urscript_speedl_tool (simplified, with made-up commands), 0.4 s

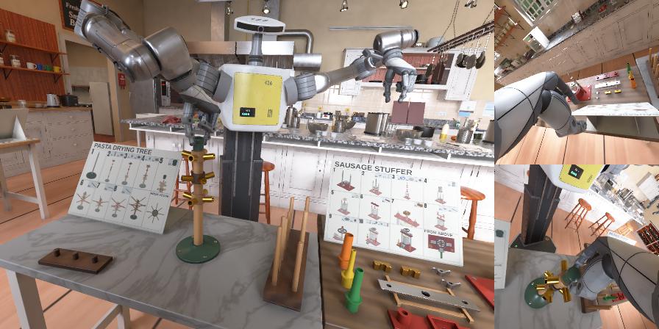R -126 117 636, -5 100 -6, 71 7 70, 14, tips 15 29 134, 21 70 135, 7 48 68, -11 47 60. L 530 -32 866, 0 100 0, -26 0 97, 24, tips 14 -23 134, 17 -78 135, 7 -47 80, -11 -43 71. Base. Camera 471, 2 27 96, 100 -6 0

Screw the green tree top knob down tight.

right: speedl(in_tool([-0.001, -0.005, 0.001, 0.01, 0.14, 1.96]), a=5)
right: rq_move(254)
right: set_thumb([0.003, 0.000, -0.003])
right: set_index([0.000, 0.000, 0.000])
right: set_middle([0.000, 0.000, 0.000])
right: set_ring([0.000, 0.000, 0.000])
left: speedl(in_tool([0.001, 0.001, -0.001, 0.00, 0.00, 0.00]), a=5)
left: rq_move(196)
left: set_thumb([0.000, 0.000, 0.000])
left: set_index([0.000, 0.000, 0.000])
left: set_middle([0.000, 0.000, 0.000])
left: set_ring([0.000, 0.000, 0.000])
set_base([0.000, 0.000, 0.000])
